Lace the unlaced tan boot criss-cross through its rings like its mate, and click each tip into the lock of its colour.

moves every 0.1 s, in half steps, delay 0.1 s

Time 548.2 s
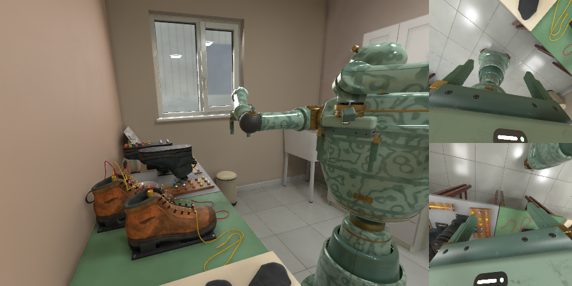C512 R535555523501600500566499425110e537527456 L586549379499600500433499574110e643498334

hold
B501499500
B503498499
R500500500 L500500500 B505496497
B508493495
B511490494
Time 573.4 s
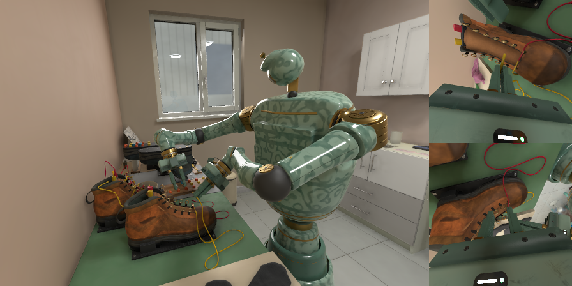C512 R463590438531589465590484540028e476553521 L478592419427560467555580525004e535555367

hold
hold
R503500499 L500502500
R505508496 L496512500
R509516493 L492524502499498502500
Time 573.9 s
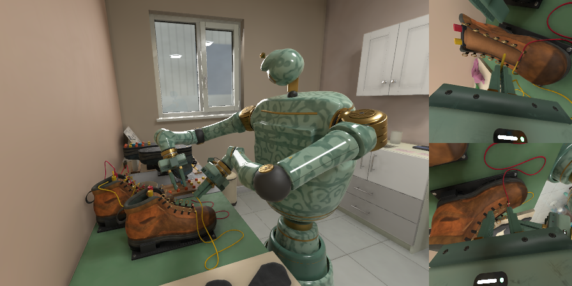C512 R463591438531589465590484540028e476553521 L478592419427560467555580525004e535555367

R512522491 L484536500
R515526490498502499500 L479542499
R513524489 L475536499
R511520490 L479524499
R508510495 L488512497
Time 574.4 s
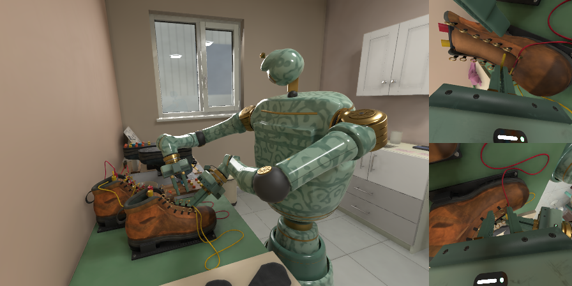C512 R465596436531588465591484539028e477556520 L474601419427560466554580525004e535557369

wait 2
L502498501
R500500500
hold
R500500500
hold
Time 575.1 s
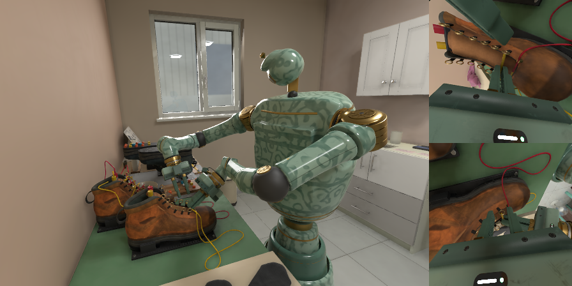C512 R466598435531588465591484539028e478557520 L472603419427560467554580525004e535557370

R500500500
R500500500
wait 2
R503506499500500500486 L499498509
R505514496 L498498515
R508518495 L495498520
R508518495498498499500 L492500521e493494524
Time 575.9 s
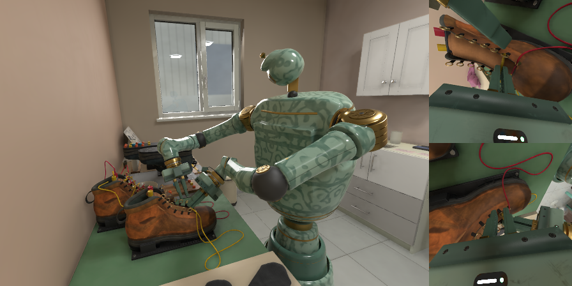C512 R466600434531588465591484539014e478558519 L472603421427560466554580525004e534557371

R508518495 L491500520
R506516494 L493498519
R505510496 L496498511
hold
R502500501
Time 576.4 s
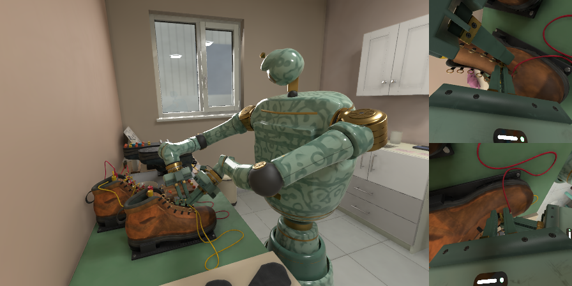C512 R468604433532588464590484540014e479560519 L470603425427560466554580525004e533556376

R502500501499500502486
hold
R500498500
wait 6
R502496501
hold
hold
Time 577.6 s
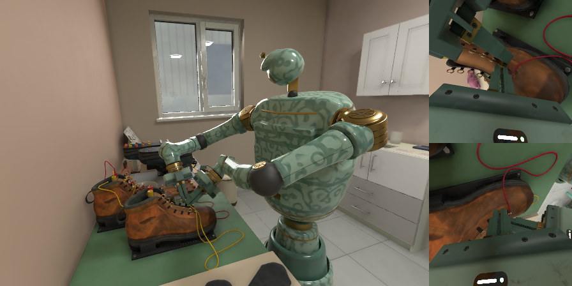C512 R468604433531588464590484540004e479560519 L470602425427560466554580525004e533556376

hold
L500500500500500500510
L502500501500500500508
L502500501
hold
R497500505502496501500
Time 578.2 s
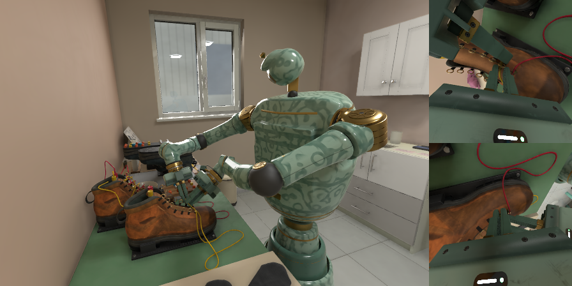C512 R468604433531588464590484540004e479560519 L470603425427560466554580525012e533556376

R490498517501490505500
R481498528503486511500 L506496501
R478496538504482514500 L513488505
R478492533504476516500 L520482509
R485486521506468522500 L523480509
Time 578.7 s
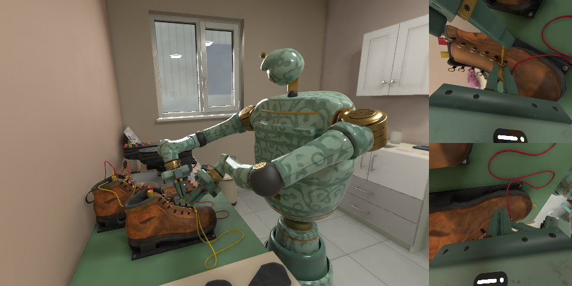C512 R463603440527591470585492553004e478556522 L472601426427560467554580525012e533557376

R494480510509460528500 L522482506497502501500
R498476503509454531500 L520482502496506502500
R501474498510452534500 L521478501494512503500
R501474494510450534500 L526472499489516503500
R503476488509448536500 L529470498488516505500
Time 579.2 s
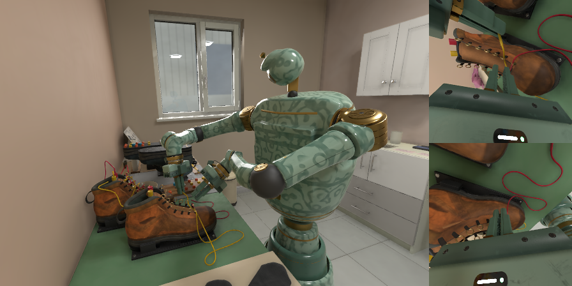C512 R462597441509598485556507582004e474548519 L478595427424557470555582517012e534556373

R506478482507450535500 L524474498491514504500e497484482
R508478479508450533500 L513484498494508503514
R509480477510450534500 L505494499497504501500
R507480476510448534500
R508482475509448531500
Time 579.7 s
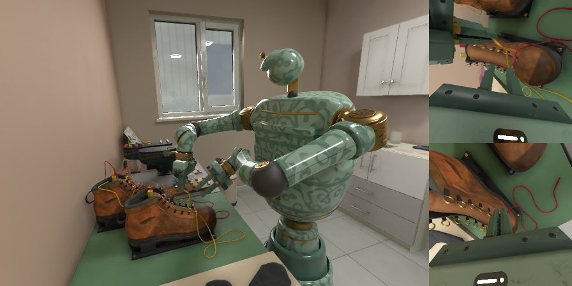C512 R464593436486599492515511598004e471542514 L481592426420554473554584509026e533554370

R509484473511446525500
R511488474512444519500
R510490476514442511500
R510494476519442504500
R509498477521444496500
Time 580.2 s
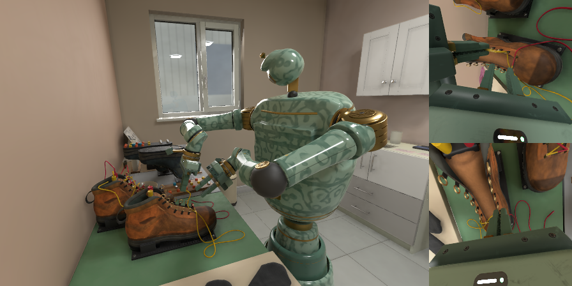C512 R466589429473596491463499593004e468536506 L481592426420554473554584509026e533554370

R509500477525446489500
R509502480528446484500
R510506483528448480500
R511508486528450480500
R511506486528450480500
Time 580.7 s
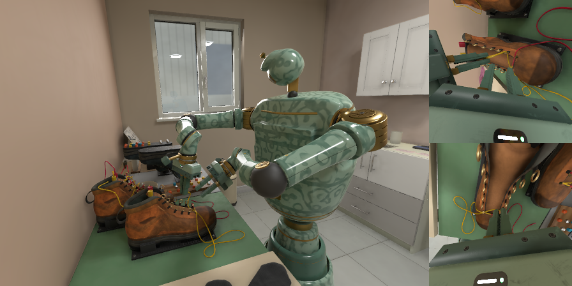C512 R468591424488599503423488563004e467530495 L481592426421554473554584509026e533554370

R511508486530448481500
R513508487530448481500
R513508489530450481500 L500498500
R513508489529450478500 L496498500
R513508489528452480500 L489498498
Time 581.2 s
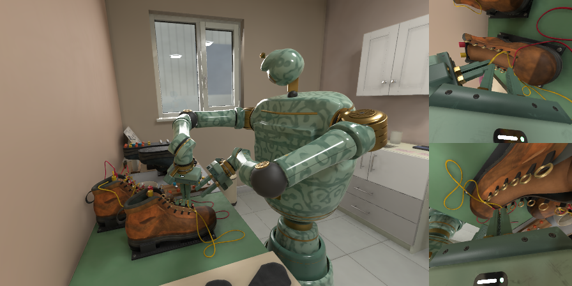C512 R472593420500596529401496513004e469524474 L480591426421554473554584509026e533554370

R512508491525456482500 L484498495
R510506492520464486500 L485496494
R508504495515476490500 L489498496
R505502499509486493500 L494498499
R503500499504494498500
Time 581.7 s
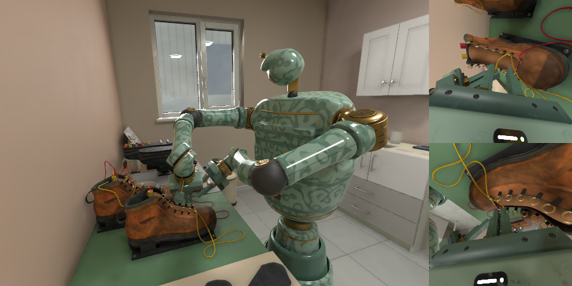C512 R474595418501590544401507486004e473522463 L477591425421554473554584509026e533552370

R500500500
hold
R502500501 L500500500
hold
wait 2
L494500499498500499489
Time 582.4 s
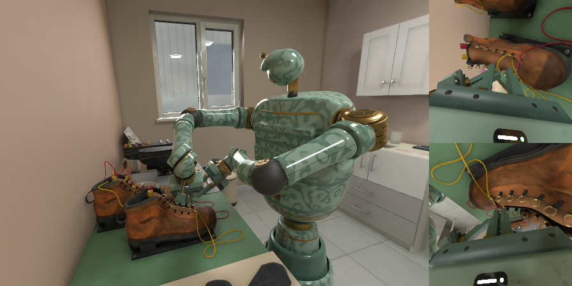C512 R474595418500590544402508485004e474522462 L477591425421554473554584509026e533552370

L486504496496500500500
L480506495496500500500
L478508494496500500500
L478508494497500498500
L482506494497498498500
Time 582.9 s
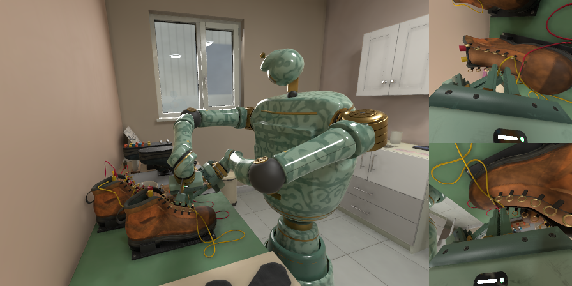C512 R474595418500590544402508485004e474522462 L472593424421554470555583506015e532551371

L490502497
L497500501
hold
L502500501500502500485
hold
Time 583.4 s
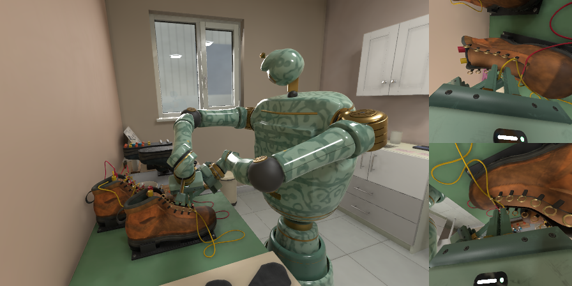C512 R474595418500590544402508485004e474522462 L470594424422554470555583505004e532551372

L500498500
hold
R502498501500500500510
hold
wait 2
R501498498
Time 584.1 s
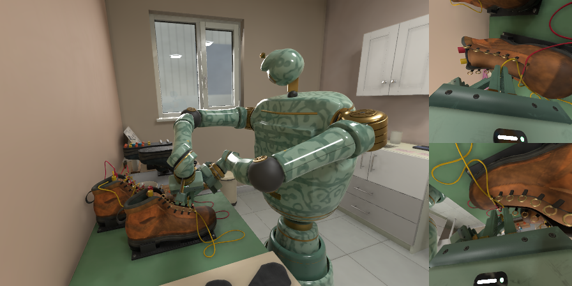C512 R474595418501590544401508485014e474522462 L470594424421554470555583505004e532551371

R503494490
R508490479500498500500
R511490465500494496500 L497504498502498501500
R511494458500492493500 L490512497504496500500
R497502461500494493500 L487518495504494500500
